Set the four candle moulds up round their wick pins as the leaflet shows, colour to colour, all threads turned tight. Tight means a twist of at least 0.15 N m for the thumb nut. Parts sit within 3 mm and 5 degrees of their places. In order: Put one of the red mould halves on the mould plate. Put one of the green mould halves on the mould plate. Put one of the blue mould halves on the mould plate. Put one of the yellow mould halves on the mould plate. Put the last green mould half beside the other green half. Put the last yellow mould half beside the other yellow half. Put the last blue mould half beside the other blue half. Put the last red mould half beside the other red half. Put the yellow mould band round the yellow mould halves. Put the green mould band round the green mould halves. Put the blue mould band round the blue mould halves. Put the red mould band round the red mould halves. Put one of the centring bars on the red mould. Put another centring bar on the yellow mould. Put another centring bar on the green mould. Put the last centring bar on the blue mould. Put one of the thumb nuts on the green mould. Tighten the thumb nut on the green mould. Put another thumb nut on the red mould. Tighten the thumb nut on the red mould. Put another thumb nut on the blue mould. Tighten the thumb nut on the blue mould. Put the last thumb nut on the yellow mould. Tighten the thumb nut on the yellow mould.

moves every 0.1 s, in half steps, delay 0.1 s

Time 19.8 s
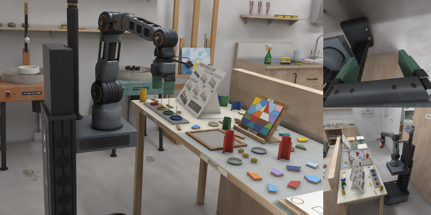C515 R504569582500600499542499409094e448511644

hold
R500496500
R500484500e500484500
R500466500e500466500
R500454500e500458500
R500450500e500460500
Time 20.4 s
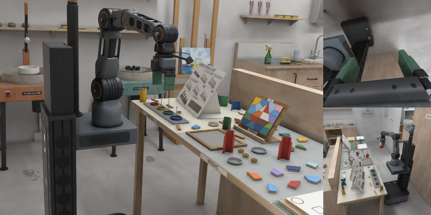C515 R504564582500600499542499409094e447508644

R500452500e500460500
R500460500e500460500
R500462500e500460500
R500462500e500460500
R500462500e500460500
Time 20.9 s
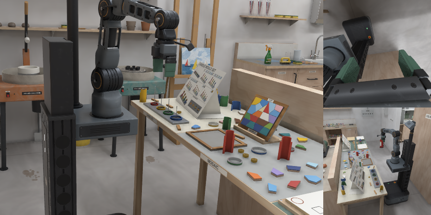C515 R504551582500600499542499409094e447497644

R500462500e500460500
R500470500e500460500
Re501472498
R502498501
R502498501
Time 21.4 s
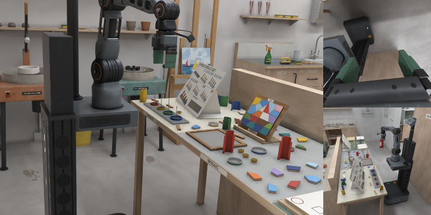C515 R504544582500600499542499409094e448486644

hold
hold
R512500504500496500460
R528504511502492501500
R544520519502484501500
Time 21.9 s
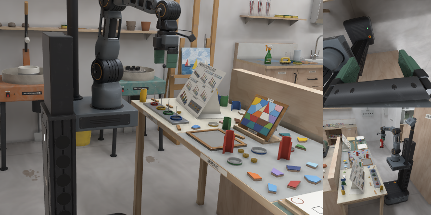C515 R505544582500600499543499410094e448486644

R558540524500476500500
R573556530500466500500
R582564533500458500500
R584568534501454498500
R584572534501452498500
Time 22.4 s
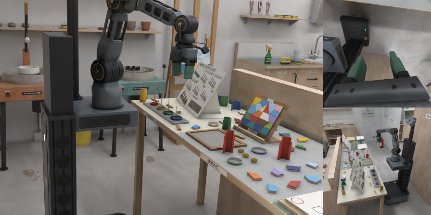C515 R525558590499600500569500427054e457488639

R584574529501450498500
R585576527501448498500
R583578524501448498500
R582578521499448497500
R584580522499450497500
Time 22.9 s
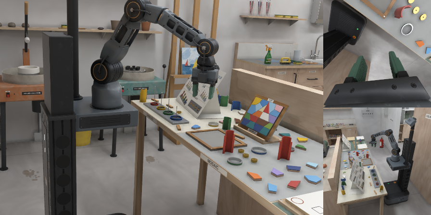C515 R548578598499600500595501468054e476496633

R584580520501450498500
R581580518501452498500
R576580518501456498500
R570574517499462497500
R559564513499470497500
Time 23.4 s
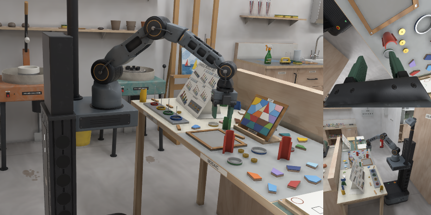C515 R570600603499600500599501512054e497513630

R541550508500482500500
R523536503500492500500
R511518501
hold
R500500500
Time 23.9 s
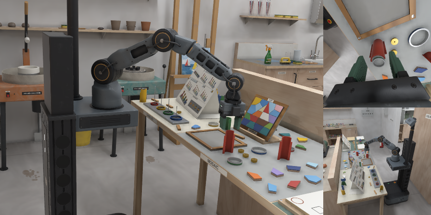C515 R578610605500600500597500524054e506525629

hold
R498502499500498500500
R498504499500494500500
R498508499498488499500
R500516500498486499500
R499520502498486499500
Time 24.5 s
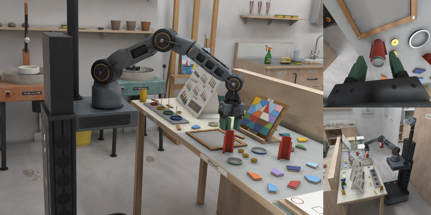C515 R578611605500600499596500528054e506525629

R500524500
R500524500500496500472
R500514500
R500504500501500498500
hold
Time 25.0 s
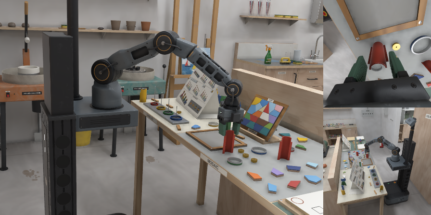C515 R578617605500600499594500535054e507527629

hold
hold
hold
hold
hold
R499480497
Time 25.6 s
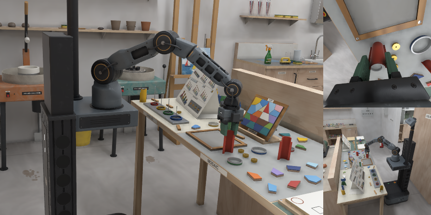C515 R578617605501600499594499535037e507527629

R498458499
R499430506
R500412521499502502500
R500408552499510502500
R495416581500518500500
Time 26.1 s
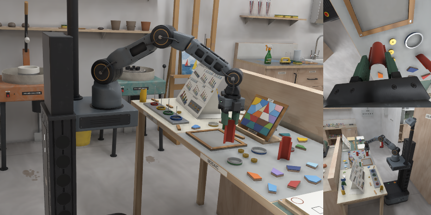C515 R578603606501600499594500534037e503520631

R491434602500530500500
R488452612501542503500
R484468619501548503500
R482478619500550500500
R478484618500552500500
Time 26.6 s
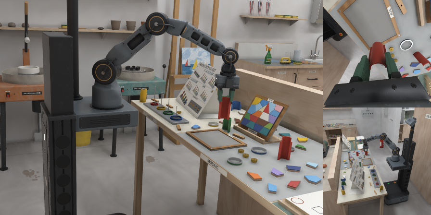C515 R575586634500600499600500503037e496508644

R475486618502554501500
R472490616502554501500
R469494617500556500500
R466496618500558500500
R465496617500560500500
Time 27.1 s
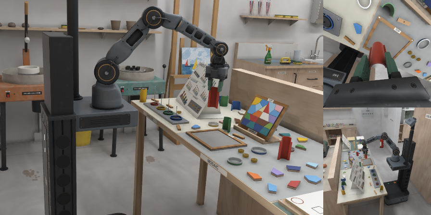C515 R569583663500600499591500458037e490503657

R463500616502560501500
R462502614502560501500
R459504612500560500500
R454506612500560500500
R452508611500562500500
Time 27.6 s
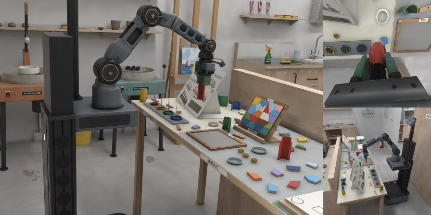C515 R557583699500600499549499413037e485502669

R452508608500562500500
R447512608500562500500
R442516605500560500500
R436518602502560501500
R434520598502560501500
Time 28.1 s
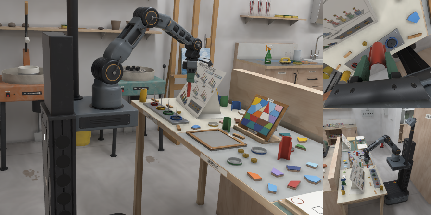C515 R543586729500600499492499400037e481504682

R430524594500558500500
R425528589501556498500
R420532586501554498500
R416536580500554500500
R416540573500552500500
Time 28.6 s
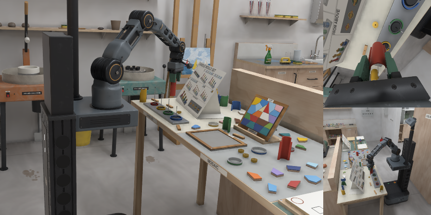C515 R522593755500600500441500419037e475509695

R414542568500548500500
R420544557500542500500
R431546545500536500500
R454542527500526500500
R475534514500518500500
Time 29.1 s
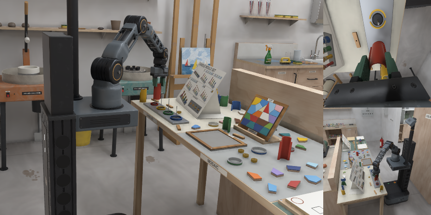C515 R500605773500600499413500451037e468516706

R491518504
R497506501502502501500
hold
hold
hold
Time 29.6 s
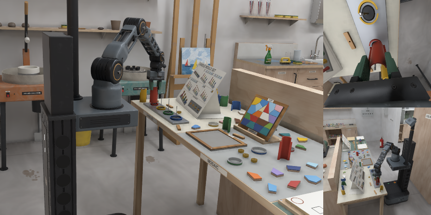C515 R497610775500600500409500458037e467518708

R504500502
R506504506
R508506506501500498500
R505508503
R502510501
R501510498
